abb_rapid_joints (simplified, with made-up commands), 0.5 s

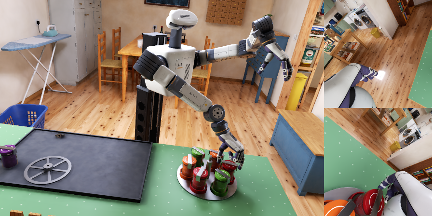R joints -61 133 37 94 76 -29 33, 640 -319 88, 7 -19 -98, 93 36 -1, 47, tips 15 4 125, 15 89 126, 7 44 74, -10 40 66, -21 38 59. L joints 111 6 -71 65 68 -98 55, 629 -19 415, 0 0 -100, -100 0 0, 96, tips 15 12 123, 21 -106 124, 4 -106 125, -13 -107 122, -28 -104 102. Torso joints 615. Base. Camera 920 -1146 684, -57 71 -42, 75 65 9
T_ROB_R: MoveAbsJ [-60.9,132.8,37.0,93.9,75.9,-28.8,33.0], v10, fine, tool0;
T_ROB_R: g_MoveTo 47.4;
T_ROB_R: Set_thumb [15.2,4.0,124.5];
T_ROB_R: Set_index [14.9,89.1,125.6];
T_ROB_R: Set_middle [6.6,43.8,73.8];
T_ROB_R: Set_ring [-9.7,40.1,65.8];
T_ROB_R: Set_little [-21.4,38.5,59.1];
T_ROB_L: MoveAbsJ [110.5,6.4,-71.3,65.0,67.9,-97.7,54.5], v10, fine, tool0;
T_ROB_L: g_MoveTo 96.0;
T_ROB_L: Set_thumb [15.1,12.0,123.1];
T_ROB_L: Set_index [21.1,-105.7,124.2];
T_ROB_L: Set_middle [4.0,-106.2,125.3];
T_ROB_L: Set_ring [-12.5,-106.9,121.5];
T_ROB_L: Set_little [-28.1,-104.4,102.2];
Set_torso [615.5];
Set_base [0.0,0.0,0.0];

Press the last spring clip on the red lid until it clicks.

T_ROB_R: MoveAbsJ [-63.5,129.7,40.0,88.3,102.6,-26.2,10.0], v50, fine, tool0;
T_ROB_R: g_MoveTo 24.6;
T_ROB_R: Set_thumb [17.3,45.4,117.5];
T_ROB_R: Set_index [17.9,48.8,118.6];
T_ROB_R: Set_middle [6.6,43.8,70.8];
T_ROB_R: Set_ring [-9.7,40.1,62.8];
T_ROB_R: Set_little [-20.6,40.2,55.8];
T_ROB_L: MoveAbsJ [110.5,6.4,-71.3,65.1,67.9,-97.7,54.6], v10, fine, tool0;
Set_base [0.1,0.0,0.0];
